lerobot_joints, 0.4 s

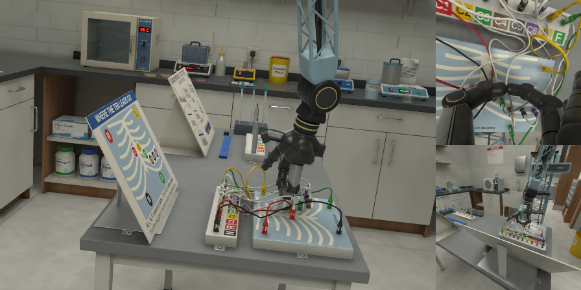R joints -3 72 -15 121 -11 -23 103, 530 -138 868, 16 -17 -97, -7 -99 16, 0, tips 0 -14 158, 30 121 160, 0 5 160, -30 121 160. Torso joints 829. Camera 908 1137 1298, -15 -96 -24, -99 13 9
{"j1.pos": -3.2, "j2.pos": 72.0, "j3.pos": -14.5, "j4.pos": 121.4, "j5.pos": -11.0, "j6.pos": -22.8, "j7.pos": 103.4, "grip.pos": 0, "thumb_x.pos": 0.0, "thumb_y.pos": -14.2, "thumb_z.pos": 158.2, "index_x.pos": 30.3, "index_y.pos": 120.8, "index_z.pos": 160.4, "middle_x.pos": 0.0, "middle_y.pos": 5.3, "middle_z.pos": 159.9, "ring_x.pos": -30.3, "ring_y.pos": 120.7, "ring_z.pos": 160.3, "t1.pos": 828.8}

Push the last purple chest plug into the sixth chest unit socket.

{"j1.pos": -2.4, "j2.pos": 71.6, "j3.pos": -14.7, "j4.pos": 128.6, "j5.pos": -9.4, "j6.pos": -38.4, "j7.pos": 100.0, "grip.pos": 0, "thumb_x.pos": 0.0, "thumb_y.pos": 3.2, "thumb_z.pos": 147.1, "index_x.pos": 30.3, "index_y.pos": 108.6, "index_z.pos": 169.8, "middle_x.pos": 0.0, "middle_y.pos": -20.9, "middle_z.pos": 141.3, "ring_x.pos": -30.3, "ring_y.pos": 108.7, "ring_z.pos": 169.7, "t1.pos": 829.2}
